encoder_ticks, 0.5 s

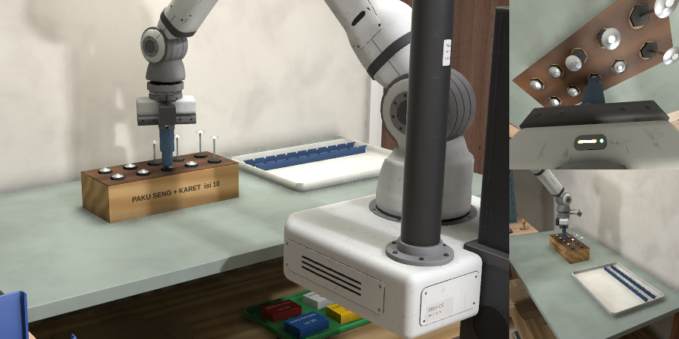R joints -16 37 100 -1 43 43, 589 148 96, 1 -1 -100, -44 -90 0, 0. Torso joints 574. Base. Camera -813 948 506, 78 -56 -26, -58 -81 0
1868,2469,3184,2040,2537,2533,0,574,0,0,2048

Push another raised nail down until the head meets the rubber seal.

1868,2486,3184,2040,2528,2534,0,573,0,0,2048
